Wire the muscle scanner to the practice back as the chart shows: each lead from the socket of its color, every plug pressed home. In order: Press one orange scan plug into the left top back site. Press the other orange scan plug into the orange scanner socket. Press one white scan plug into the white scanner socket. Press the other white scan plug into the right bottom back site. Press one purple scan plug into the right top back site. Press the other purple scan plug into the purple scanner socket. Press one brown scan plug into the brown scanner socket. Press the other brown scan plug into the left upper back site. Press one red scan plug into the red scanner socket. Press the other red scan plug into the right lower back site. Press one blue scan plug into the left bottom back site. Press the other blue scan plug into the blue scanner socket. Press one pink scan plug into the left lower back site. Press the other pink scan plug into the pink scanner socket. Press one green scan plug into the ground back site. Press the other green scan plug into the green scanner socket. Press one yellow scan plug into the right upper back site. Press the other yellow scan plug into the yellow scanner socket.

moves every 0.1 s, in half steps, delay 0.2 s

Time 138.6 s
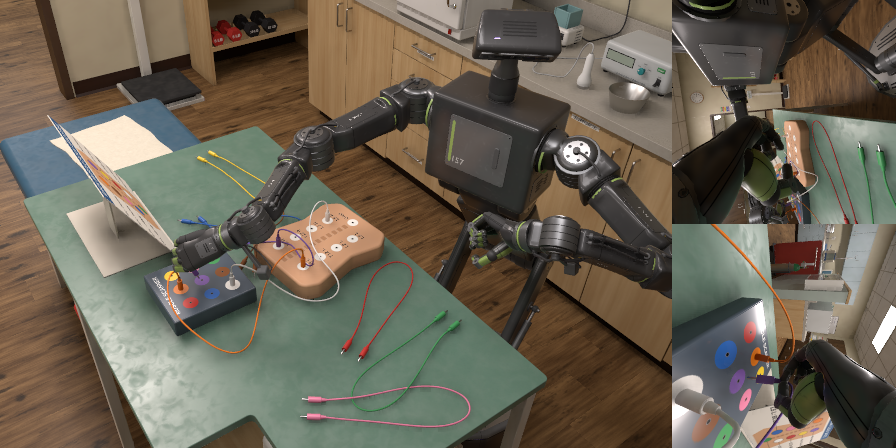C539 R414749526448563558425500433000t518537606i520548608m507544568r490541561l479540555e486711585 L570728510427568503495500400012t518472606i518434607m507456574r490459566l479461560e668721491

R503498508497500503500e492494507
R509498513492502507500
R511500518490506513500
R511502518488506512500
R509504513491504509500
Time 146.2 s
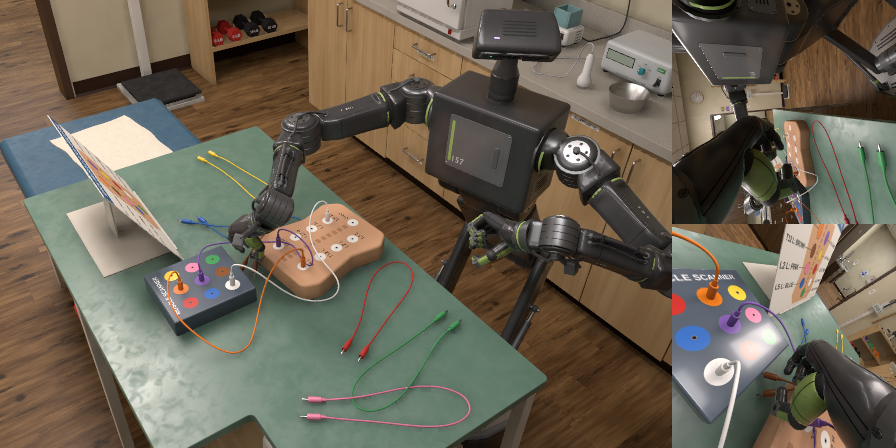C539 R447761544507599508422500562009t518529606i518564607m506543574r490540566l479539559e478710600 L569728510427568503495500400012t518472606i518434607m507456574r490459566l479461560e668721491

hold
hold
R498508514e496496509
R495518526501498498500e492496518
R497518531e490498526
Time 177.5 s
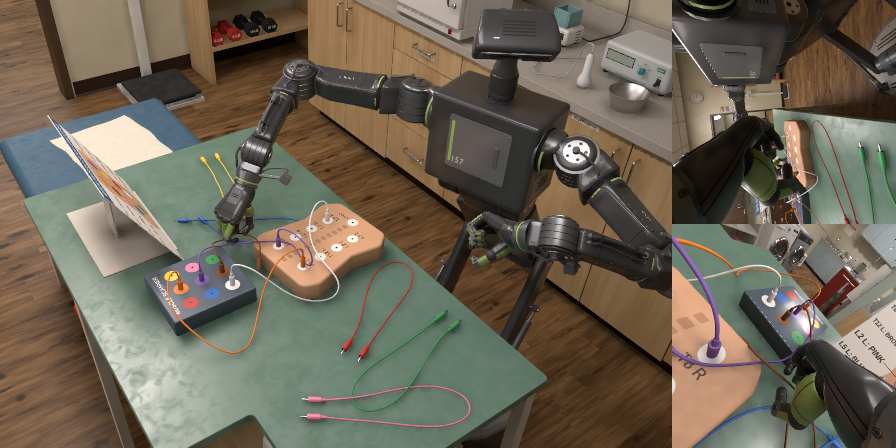C539 R439766566500600500444500417009t517529606i518564608m506543575r490540566l479539560e476702657 L569728510427568503495500400012t518472606i518434607m507456574r490459566l479461560e668721491

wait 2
R502498501
hold
Rt500505500i501495500
hold
Ri500494500
Rt500502500i500494500
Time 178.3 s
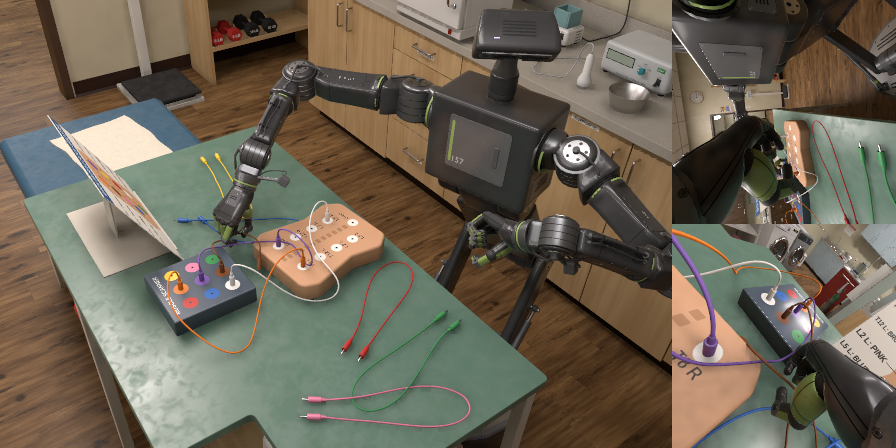C539 R438767565500600500444500417008t518530607i518563608m506543575r490540566l479539560e475702656 L569728510427568503495500400012t518472606i518434607m507456574r490459566l479461560e668721491

Ri500495500
Rt500502500i501494500
Rt500503500i501494499
Rt500503500i501495499
R502496501t500503499i501495498
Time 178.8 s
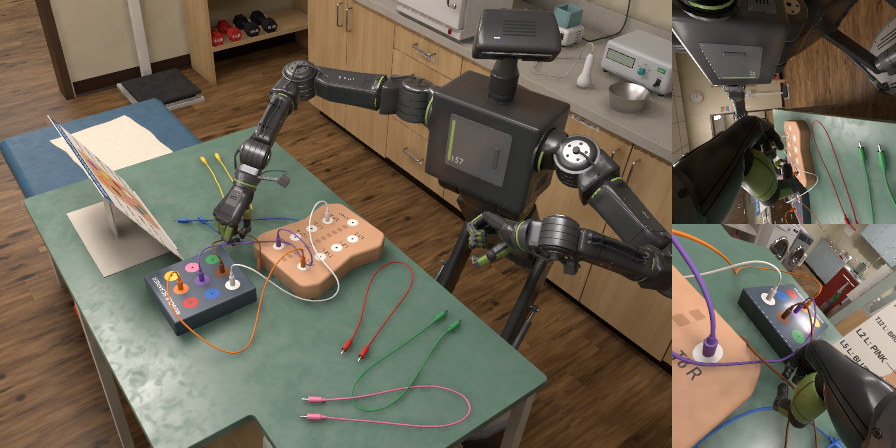C539 R438767565500600500444500417000t517535607i519555609m506543575r490540566l479539560e475702656 L569728510427568503495500400012t518472606i518434607m507456574r490459566l479461560e668721491

R502492501t500504500
R502486501t500504500
R502478501t500505500
R502472501t500506499
R502480501t500506499
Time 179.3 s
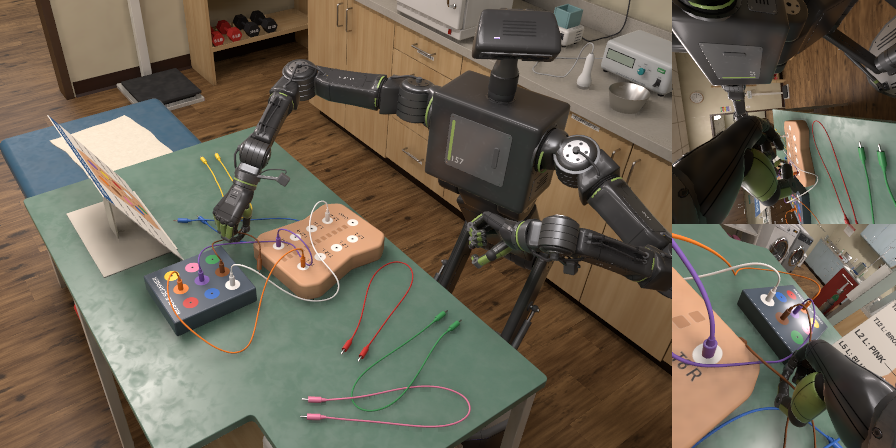C539 R438766565500600500444500417000t517538607i520550608m506543575r490540566l479539560e475702657 L569728510427568503495500400012t518472606i518434607m507456574r490459566l479461560e668721491

Rt500506499
Rt501507498i500499499
Rt501503497i500497498m500500499
Rt502507495i501493495m500500498r500500498l500500498
Rt502512492i502488492m500500497r500500497l500500497
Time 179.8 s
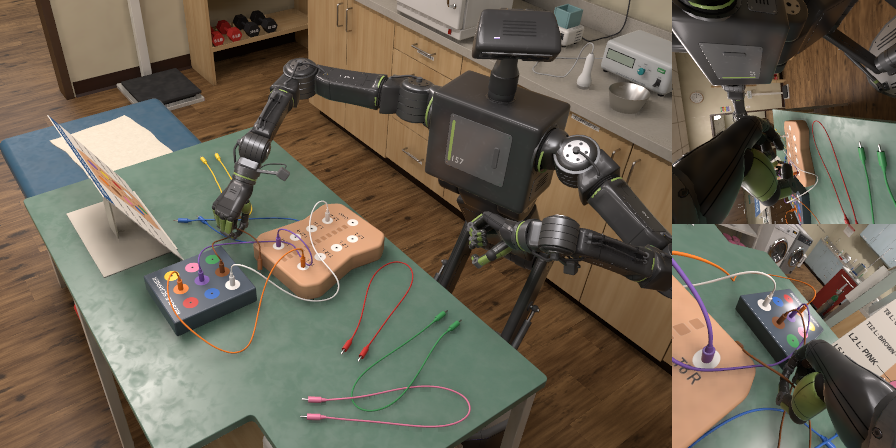C539 R438763565500600500444500417000t517541608i520552609m506543575r490540566l479539560e476701657 L569728510427568503495500400012t518472606i518434607m507456574r490459566l479461560e668721491

Rt503515490i503486490m500500497r500500497l501500497
Rm500500497r500500497l501501497
Rm500500497r500500497
Rm500500497r500500497l500500498
Rm500500497r500500497l500500498
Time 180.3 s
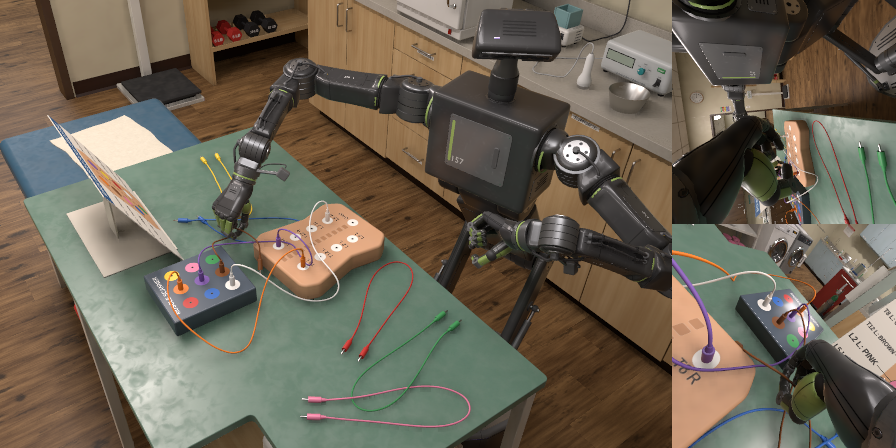C539 R438763565500600500444500417000t517542607i519551608m507543570r490540562l479540556e476701657 L569728510427568503495500400012t518472606i518434607m507456574r490459566l479461560e668721491

Rm500500497r500500497l500500498
Rm500500497l500501498
Rm500500497r500501498l500501498
Rm500500497r500501498l500501498
Rm500501498
Rr499501499
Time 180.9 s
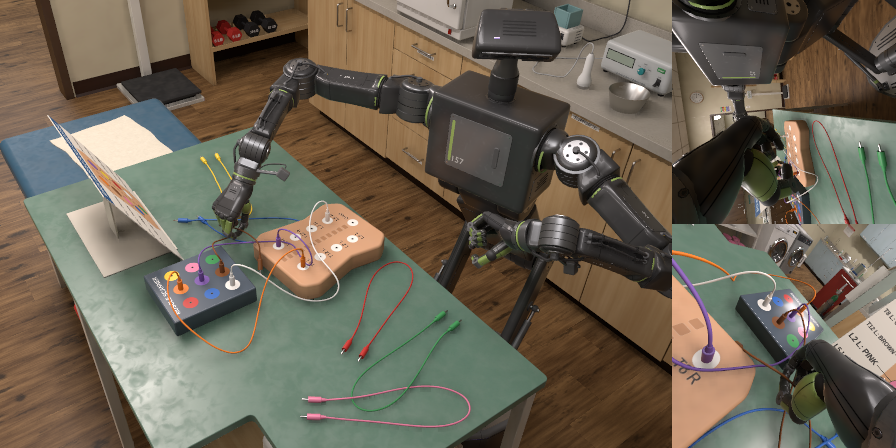C539 R438763565500600500444500417000t517542607i519551608m507543565r490540558l479541553e476701657 L569728510427568503495500400012t518472606i518434607m507456574r490459566l479461560e668721491

Rm500501499
Rm500501499r500502499
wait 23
R504486502
R504474500
R505456498
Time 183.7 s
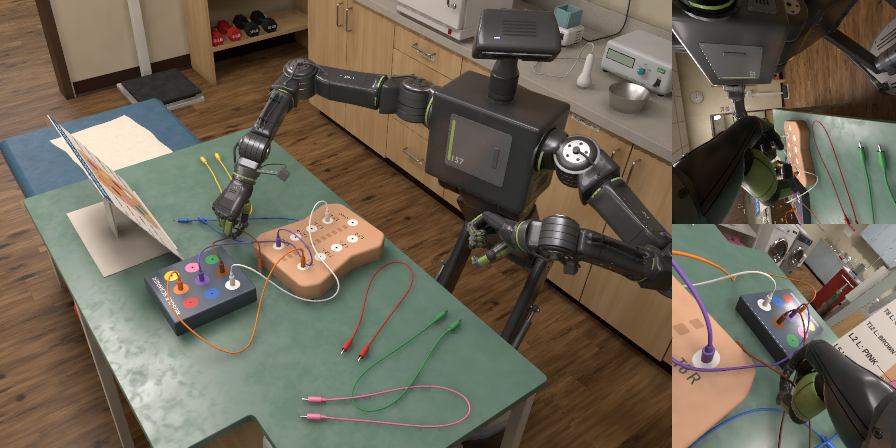C539 R438763565500600500444500417000t517542607i519551608m507545562r490543556l478542551e476701657 L569728510427568503495500400012t518472606i518434607m507456574r490459566l479461560e668721491

R505444498500502500500
R504444500500508500500
R502452501500516500500
R499462502502522501500e499482493
R499470502502526501500
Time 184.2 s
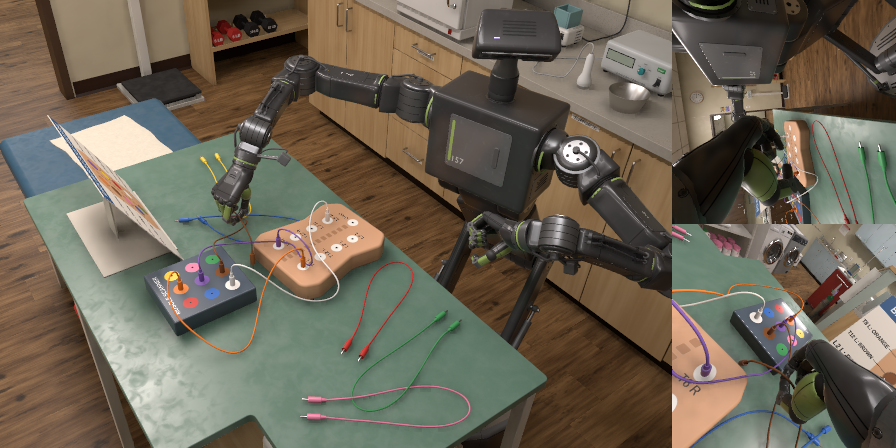C539 R439750565500600499440499420000t517542607i519551608m507545562r490543556l478541551e476699658 L569728510427568503495500400012t518472606i518434607m507456574r490459566l479461560e668721491

R498472504500528500500
R498474505501528498500
R496472505500528500500
R497474503500526500500
R498480504502520501500
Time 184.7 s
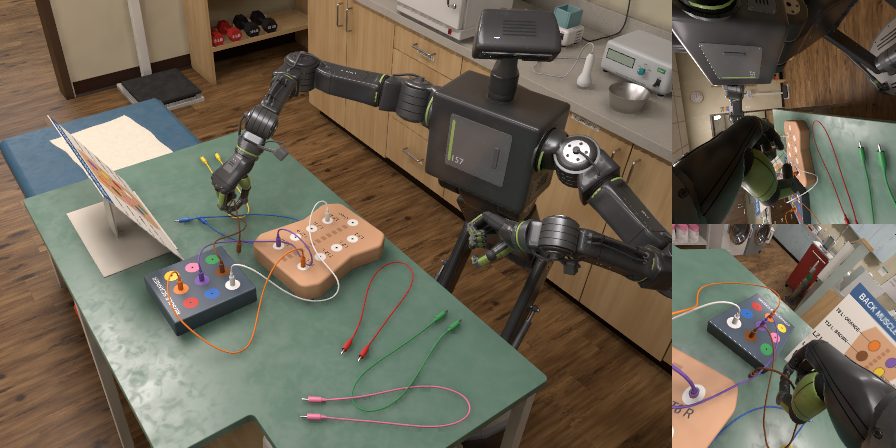C539 R438743566500600500422500438000t517542607i519551608m507545562r490543556l478541551e476696656 L569728510427568503495500400012t518472606i518434607m507456574r490459566l479461560e668721491

R500486504502512501500
R501492503500506500500
hold
hold
hold
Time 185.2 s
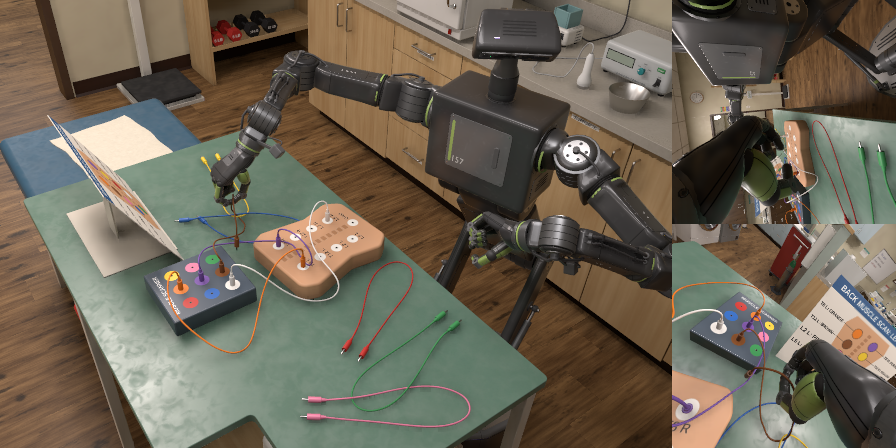C539 R437739566500600500414500449000t517542607i519551608m507545562r490543556l478542551e475694654 L569728510427568503495500400012t518472606i518434607m507456574r490459566l479461560e668721491

hold
hold
hold
hold
R502496501
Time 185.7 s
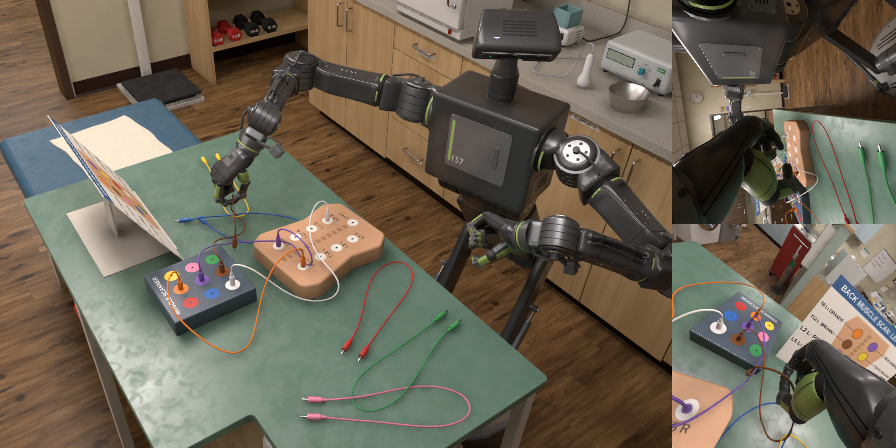C539 R437739566500600500414500449000t517542607i519551608m507545562r490543556l478541551e475694654 L569728510427568503495500400012t518472606i518434607m507456574r490459566l479461560e668721491

R502486501500506500500
R500474500500512500500
R493462501500520500500
R485454504500526500500
R485466504502530501500
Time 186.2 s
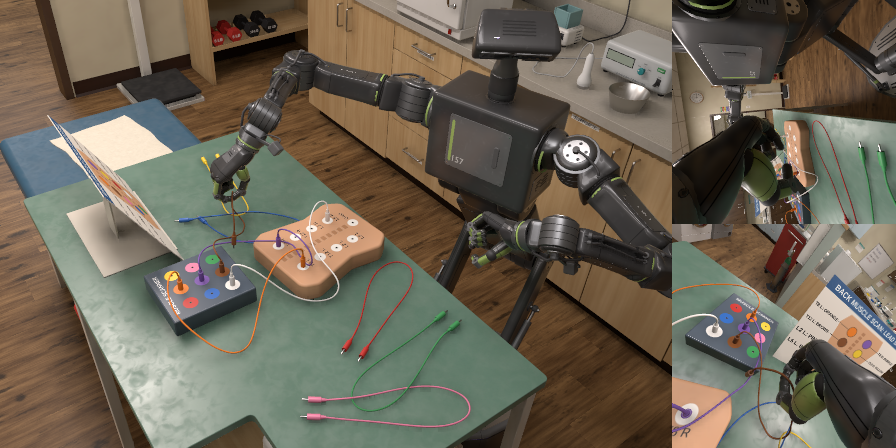C539 R436736566500600500411500455000t517542607i519551608m507545562r490543556l478541551e475693653 L569728510427568503495500400012t518472606i518434607m507456574r490459566l479461560e668721491

R489484506502532501500
R491492505500532500500e497486477
R491494505500532500500e497488477
R493494506502532501500e496492474
R490496507502532501500e497488472
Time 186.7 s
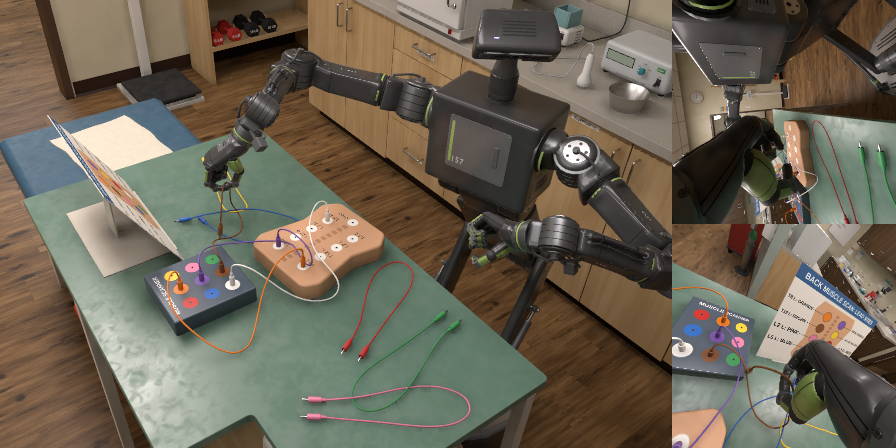C539 R432730567500600500402500483000t517542607i519551608m507545562r490543556l478541551e474690648 L569728510427568503495500400012t518472606i518434607m507456574r490459566l479461560e668721491

R489496506500532500500
R489496506500530500500
R490498507500530500500
R489498506500532500500
R488500508502532501500
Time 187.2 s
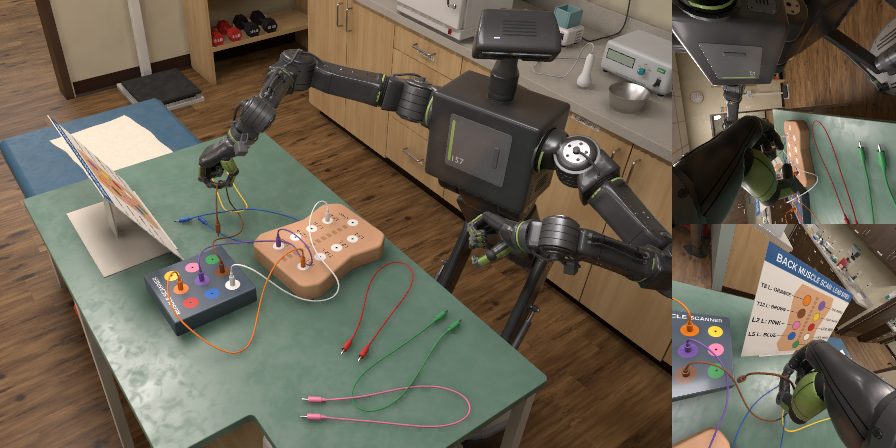C539 R429729569500600500401500513000t517542607i519551608m507545562r490543556l478541551e473687641 L569728510427568503495500400012t518472606i518434607m507456574r490459566l479461560e668721491

R489500506502530501500r499500500
R489500506500530500500
R491502505500532500500
R491504505500532500500
R491506505500532500500
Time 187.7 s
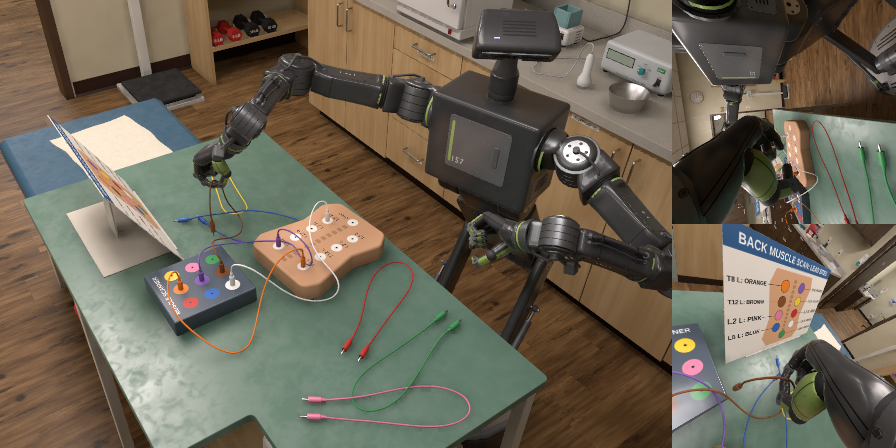C539 R425730570500600500409500542000t517542607i519551608m507545562r490543556l478541551e473687633 L569728510427568503495500400012t518472606i518434607m507456574r490459566l479461560e668721491

R489510504502532501500
R487518505501530503500
R487528505499530502500e502506468
R488536503500532500500
R489540499500532500500
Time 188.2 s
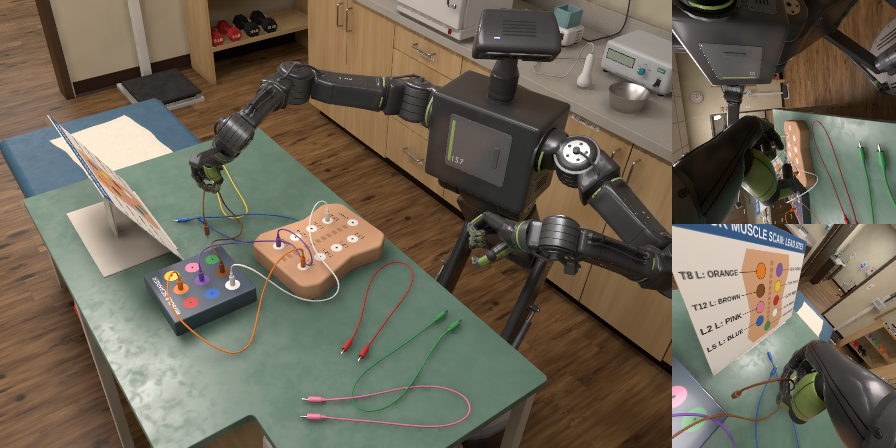C539 R422734571500600500426500567000t517542607i519551608m507545562r490543556l478541551e473688625 L569728510427568503495500400012t518472606i518434607m507456574r490459566l479461560e668721491

R492542499500530500500
R496534500500522500500
R497522501500514500500
hold
R502500501500502500500
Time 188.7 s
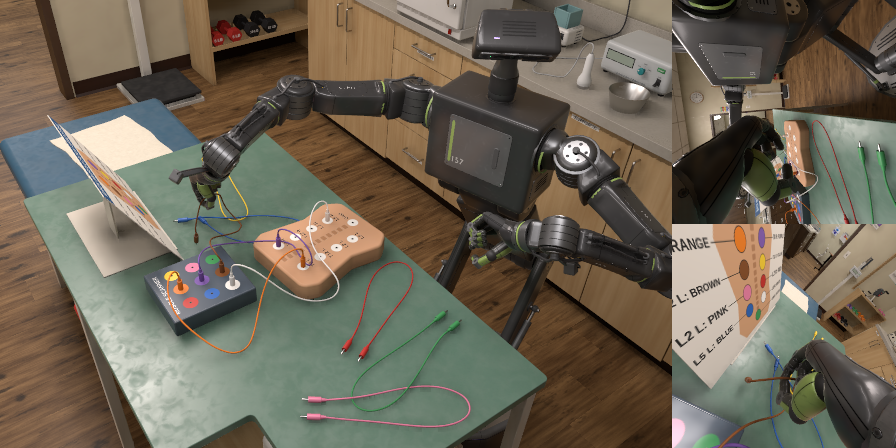C539 R419745570500600500446500584000t517542607i519551608m507545562r490543556l478541551e474693615 L569728510427568503495500400012t518472606i518434607m507456574r490459566l479461560e668721491

hold
hold
R505506504
R509514509
R517526516
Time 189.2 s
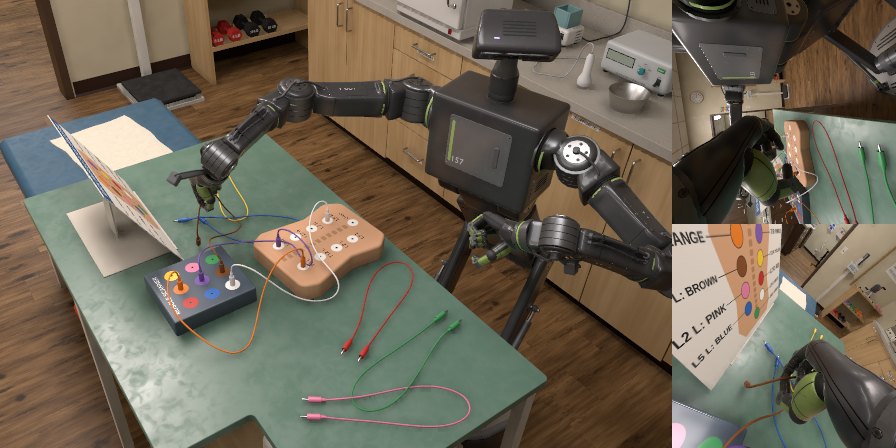C539 R419746570500600500447500585000t517542607i519551608m507545562r490543556l478541551e474694614 L569728510427568503495500400012t518472606i518434607m507456574r490459566l479461560e668721491

R526536521
R529538522
R530538520
R531538519500500500500
R533536519e497506521
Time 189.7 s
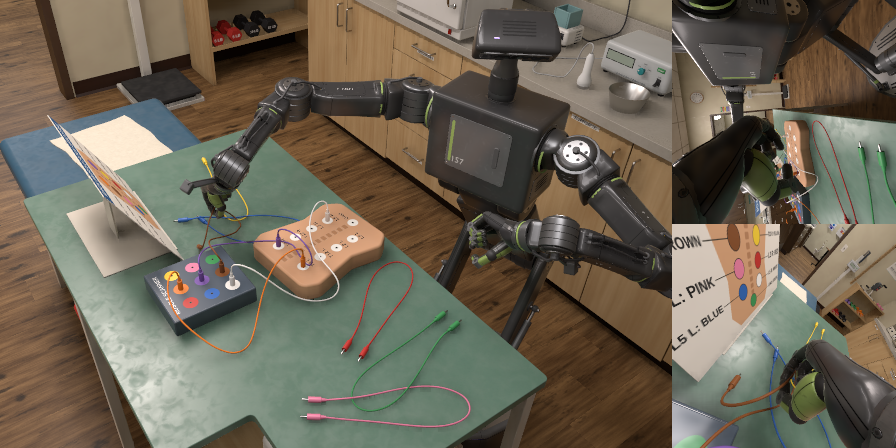C539 R425755575500600500447500585000t517542607i519551608m507545562r490543556l478541551e472697621 L569728510427568503495500400012t518472606i518434607m507456574r490459566l479461560e668721491

R532536521e498506523
R532534521
R535534520
R535532520
R527524517
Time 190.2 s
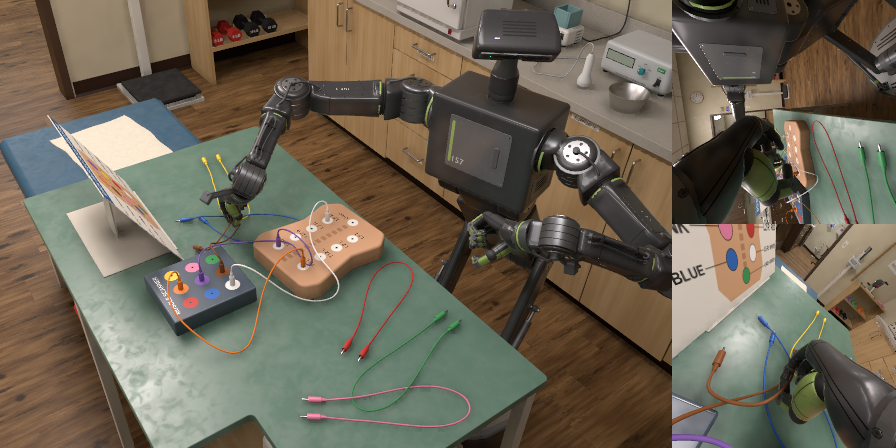C539 R433765580500600500447500585000t517542607i519551608m507545562r490543556l478541551e471700628 L569728510427568503495500400012t518472606i518434607m507456574r490459566l479461560e668721491

R517514510
R511506505
hold
R501498503
hold
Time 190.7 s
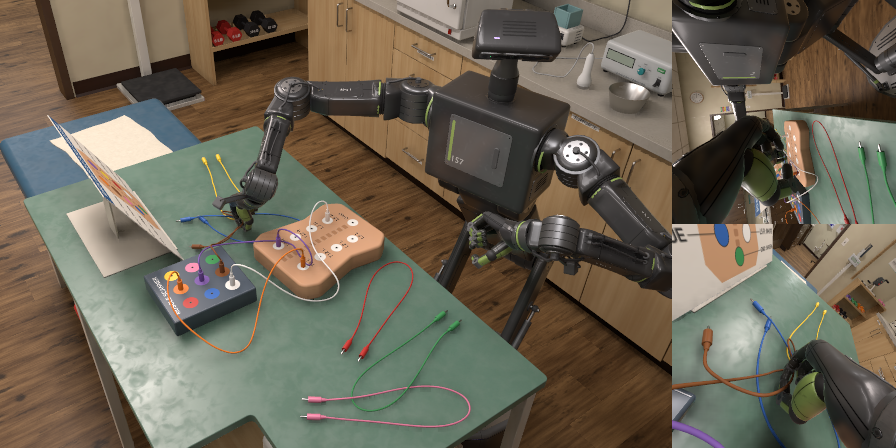C539 R439771582500600500447500585000t517542607i519551608m507545562r490543556l478541551e471703632 L569728510427568503495500400012t518472606i518434607m507456574r490460566l479461560e668721491

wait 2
R504498506
R507498514
R513498525
R517498536
R518500537
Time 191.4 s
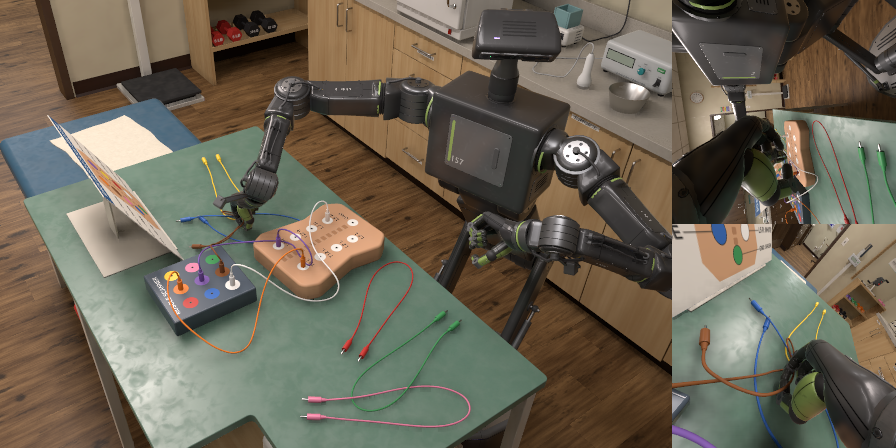C539 R439771584500600500447500585000t517542607i519551608m507545562r490543556l478541551e471703633 L569728510427568503495500400012t518472606i518434607m507456574r490459566l479461560e668721491

R519500535
R514500526
R510500518
R505500509
hold
